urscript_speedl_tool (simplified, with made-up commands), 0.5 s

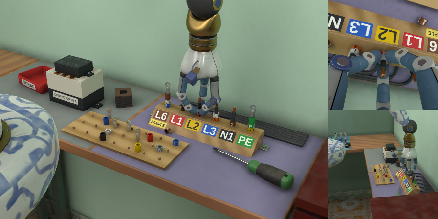R 84 475 870, 0 100 0, -68 0 73, 7, tips 0 -11 146, 10 6 146, -10 6 145. Base. Camera 1243, 0 48 88, 100 -1 0

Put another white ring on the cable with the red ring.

speedl(in_tool([-0.001, -0.001, -0.015, 0.00, 0.00, 0.00]), a=5)
rq_move(232)
set_thumb([0.000, -0.026, 0.010])
set_index([0.031, 0.018, 0.015])
set_middle([-0.031, 0.017, 0.014])
set_base([0.000, 0.000, 0.000])
